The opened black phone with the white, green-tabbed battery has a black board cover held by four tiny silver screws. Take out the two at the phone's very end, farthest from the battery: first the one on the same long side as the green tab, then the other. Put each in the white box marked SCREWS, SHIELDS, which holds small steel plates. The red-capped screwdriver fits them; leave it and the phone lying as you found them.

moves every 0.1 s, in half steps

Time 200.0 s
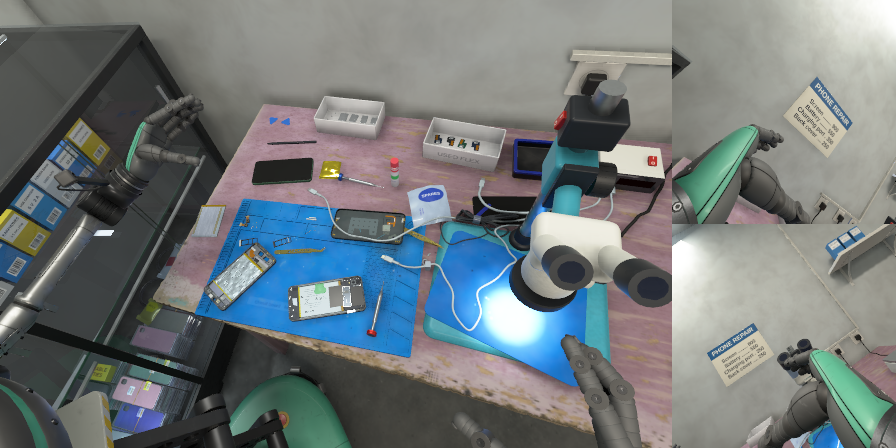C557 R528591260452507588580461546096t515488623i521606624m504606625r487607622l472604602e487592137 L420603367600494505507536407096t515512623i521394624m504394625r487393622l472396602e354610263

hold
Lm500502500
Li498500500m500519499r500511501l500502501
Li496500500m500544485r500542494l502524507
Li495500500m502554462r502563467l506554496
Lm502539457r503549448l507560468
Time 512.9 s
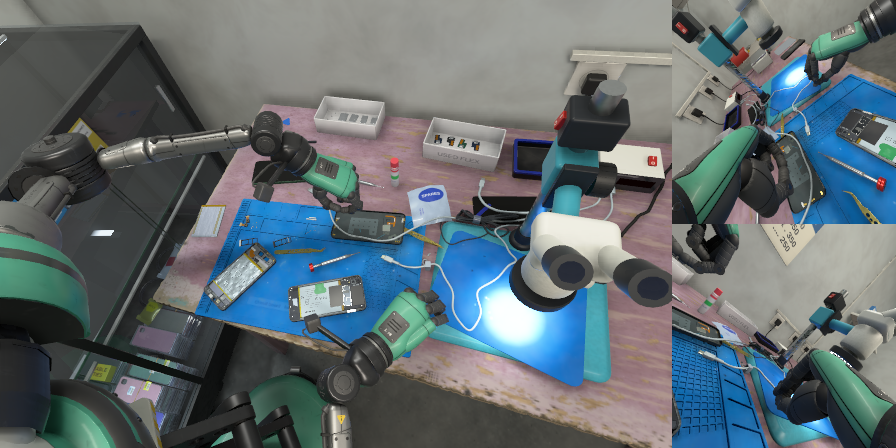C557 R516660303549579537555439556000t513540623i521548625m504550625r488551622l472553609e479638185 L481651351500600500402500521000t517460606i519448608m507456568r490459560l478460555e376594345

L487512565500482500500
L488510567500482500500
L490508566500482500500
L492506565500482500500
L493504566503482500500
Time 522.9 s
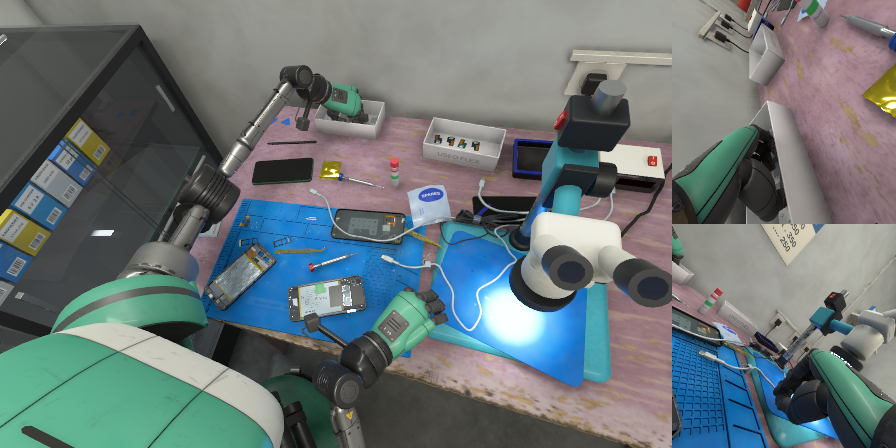C557 R516660303549579537556439556000t513540623i521548625m504550625r488551622l472553609e491682199 L484673436499593536401494513005t517468606i518438608m506457574r490460565l478461560e416634356

Lr500499501
hold
hold
hold
hold
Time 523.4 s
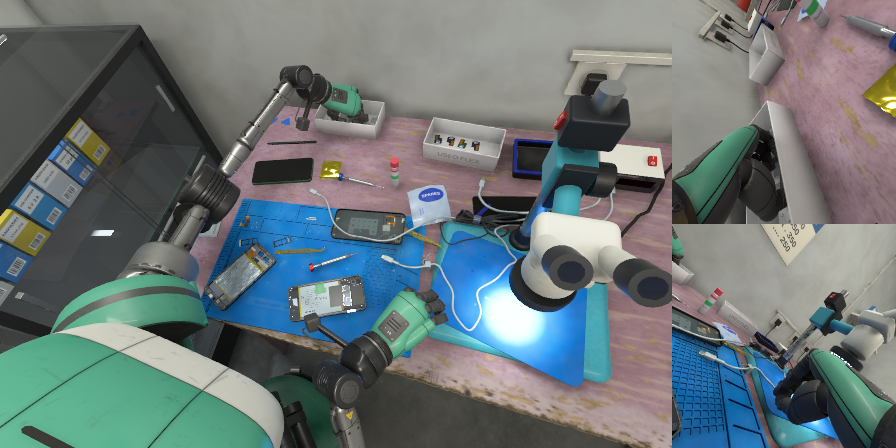C557 R516660303549579537556439556000t513540623i521548625m504550625r488551622l472553609e491682199 L484673436499593536401494513005t517468606i518438608m506457574r490460566l479461560e416634356

L499478498
L499454496
L498440494
L495440493
L494442487
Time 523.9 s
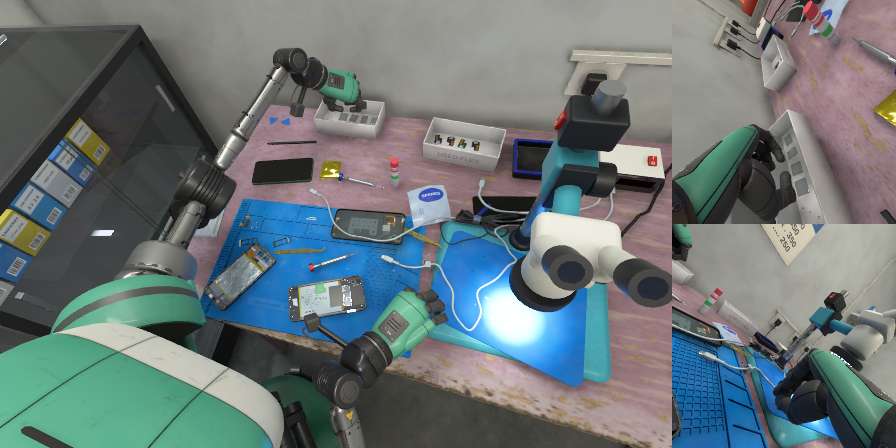C557 R516660303549579537556439556000t513540623i521548625m504550625r488551622l472553609e491682199 L483660435499593536401494513005t517468606i518438608m506457574r490460566l479461560e415631357

L491450477497502500500
L483466451492504499500
L473482426488504496500
L467490411485506496500
L468490410485508496500e403472487
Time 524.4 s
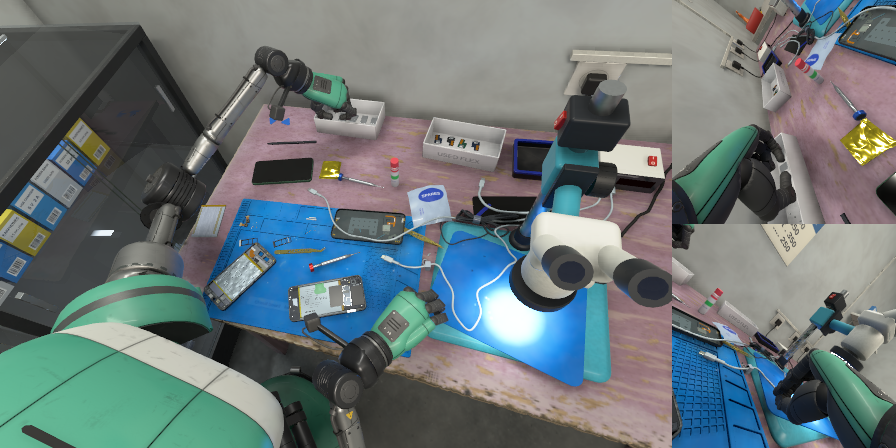C557 R516660303549579537556439556000t513540623i521548625m504550625r488551622l472553609e491682199 L477653417502596528401497517005t517468606i518438608m506457574r490460566l479461560e399630356

L473492424486506498500e413442488
Ri501503500 L481494438489506498500e424400485
Ri501503500e500502503 L485496444489506498500e442370480
Ri501503500 L484496450489504498500
Ri500503500 L483496455490502497500
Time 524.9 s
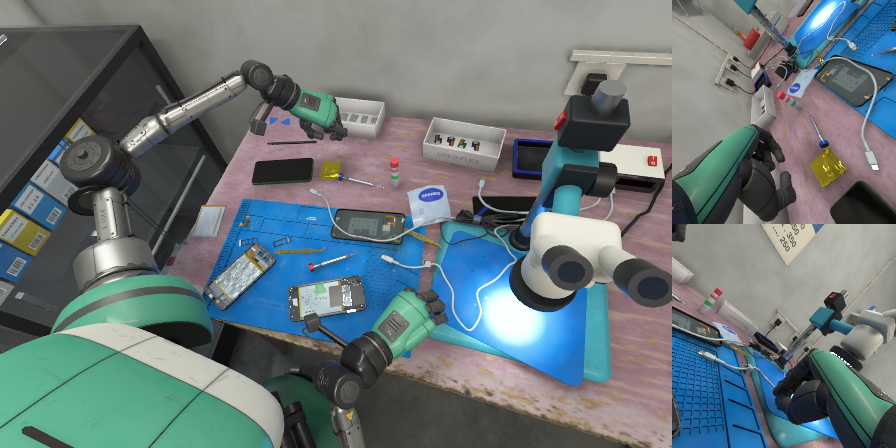C557 R517660303549579537556439556000t513540623i522548625m504550625r488551622l472553609e491682199 L472651401504598519402500521005t517468606i518438608m506457574r490460566l479461560e381605351

L485496472493502497500
L492498489
hold
hold
hold
hold
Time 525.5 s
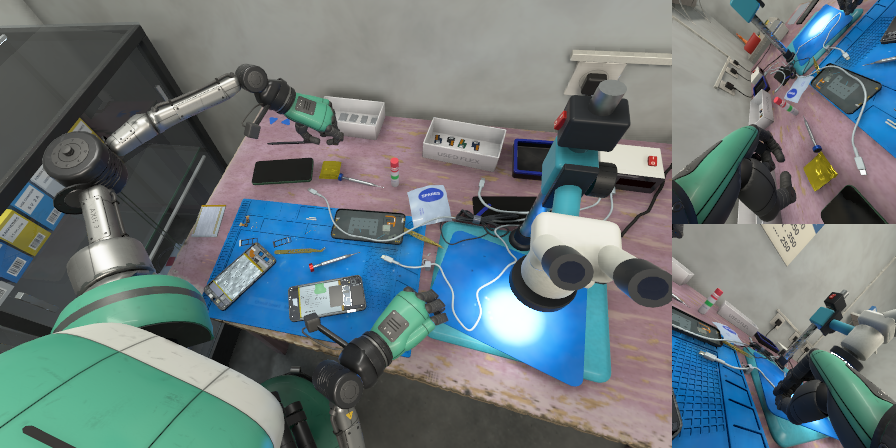C557 R516660303549579537556439556000t513540623i521548625m504550625r488551622l472553609e491682199 L471651398505598517402501522005t517468606i518438608m506457574r490460566l479461560e378600349

L500500500
R500502500 L500502500
Re499490491 Le498494501
Re495480486 Le498492501
Re493474483 Le498494504
R499504498i501502500e493470480 L499504498e498498504
